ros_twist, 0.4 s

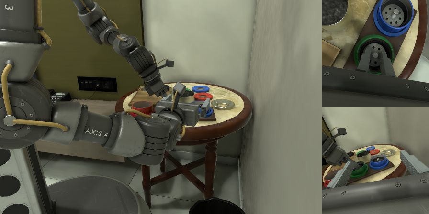R 395 -105 269, 72 69 0, 69 -72 0, 110. L 422 76 187, 48 -13 -87, -25 -97 0, 23. Base. Camera 56 -697 532, 36 85 -38, 91 -40 -4

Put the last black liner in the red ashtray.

right_twist: {linear: {x: 0.000, y: 0.000, z: 0.000}, angular: {x: 0.00, y: 0.00, z: 0.00}}
right_gripper: {position: 0.110}
left_twist: {linear: {x: 0.018, y: 0.058, z: 0.128}, angular: {x: 0.02, y: 0.00, z: 0.14}}
left_gripper: {position: 0.027}
cmd_vel: {linear: {x: 0.000, y: 0.000}, angular: {z: 0.000}}
